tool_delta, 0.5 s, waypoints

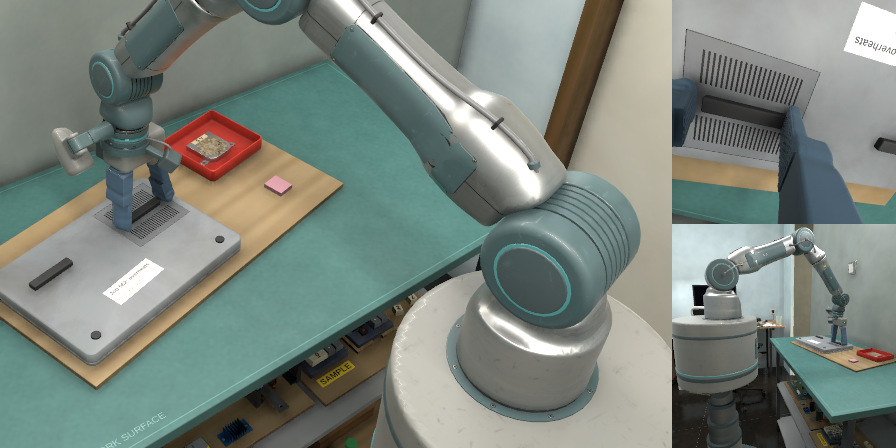R -229 972 1042, -5 99 -10, -58 -11 -81, 74. Base. Camera 1818, 6 67 74, 100 -9 0

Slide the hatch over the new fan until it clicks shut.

R500505456500500500500 B500500500
